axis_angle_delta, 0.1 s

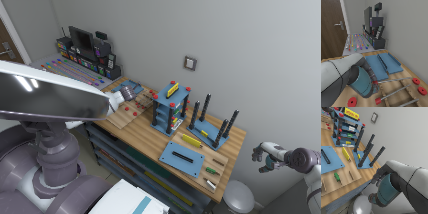R 610 -488 196, 0 1 -100, 89 46 1, 33, tips 22 31 154, 33 84 155, 9 84 154. L 792 388 72, 53 -7 -85, -14 -99 -1, 2, tips 21 -40 153, 24 -69 155, 9 -55 79. Base. Camera 16 -265 890, 66 34 -67, 50 -86 5

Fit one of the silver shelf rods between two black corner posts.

right position: -0.1 0.0 0.0; gripper: 3.3; thumb: 0.0 0.0 0.0; index: 0.0 0.0 0.0; middle: 0.0 0.0 0.0
left position: -3.9 -0.8 1.1; rotation: 0.67 -0.74 -0.01 7.1; gripper: 0.0; thumb: 0.2 -1.4 -0.4; index: 0.2 1.3 -0.5; middle: 0.0 0.0 0.0
base: 0.0 0.0 0.0
